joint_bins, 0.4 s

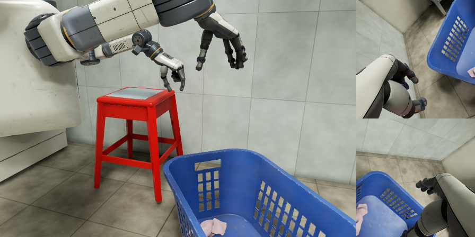R joints 113 53 -90 114 -101 82 -120, 457 -150 630, -1 0 -100, 100 4 -1, 96, tips 15 -12 123, 21 106 124, 4 106 125, -13 107 122, -28 104 102. L joints 58 59 -53 118 66 -63 8, 465 142 514, 17 1 -99, -72 68 -11, 18, tips 15 -23 124, 15 -70 125, 6 -44 74, -10 -41 66, -22 -39 60. Torso joints 102. Camera 46 -766 715, 41 86 -31, 90 -43 -1

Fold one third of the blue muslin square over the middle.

128 128 128 128 128 128 128 255 128 128 128 128 128 128 128 128 128 128 128 128 128 128 128 113 181 147 113 194 148 51 48 128 128 128 128 128 128 128 128 128 128 128 128 128 128 128 128
